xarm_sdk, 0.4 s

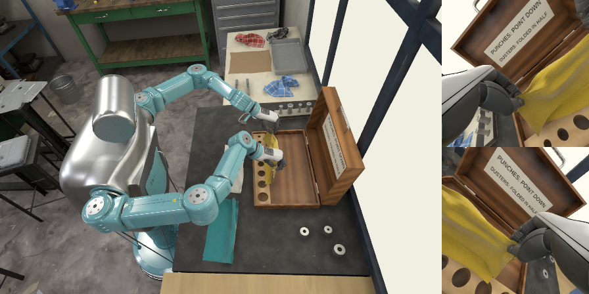R 636 50 125, 14 0 -99, 99 0 14, 0, tips 17 45 122, 22 57 125, 5 54 125. L 636 248 125, 14 0 -99, -99 0 -14, 0, tips 19 -44 122, 21 -58 126, 4 -51 124. Base. Camera 553 -555 1005, -13 63 -77, 99 5 -12
right.set_servo_cartesian([636.0, 50.5, 124.8, 172.1, 0.0, 89.8])
right.set_gripper_position(0)
right.move_thumb(16.6, 45.0, 121.8)
right.move_index(22.2, 56.7, 125.5)
right.move_middle(5.0, 54.0, 124.7)
left.set_servo_cartesian([635.7, 248.1, 124.5, -171.9, 0.1, -90.2])
left.set_gripper_position(0)
left.move_thumb(18.5, -43.8, 122.1)
left.move_index(21.5, -58.0, 125.8)
left.move_middle(4.1, -51.3, 123.7)
base.move(0.0, 0.0, 0.0)

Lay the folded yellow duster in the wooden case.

right.set_servo_cartesian([668.5, 50.7, 97.4, 169.0, 0.0, 89.7])
right.set_gripper_position(1)
right.move_thumb(20.5, 74.9, 104.6)
right.move_index(18.9, 30.8, 112.1)
right.move_middle(5.0, 41.9, 118.3)
left.set_servo_cartesian([668.7, 248.0, 97.5, -169.0, -0.1, -90.2])
left.move_thumb(20.5, -73.8, 104.9)
left.move_index(19.1, -30.1, 111.7)
left.move_middle(4.9, -41.6, 118.4)
base.move(0.0, 0.1, 0.0)
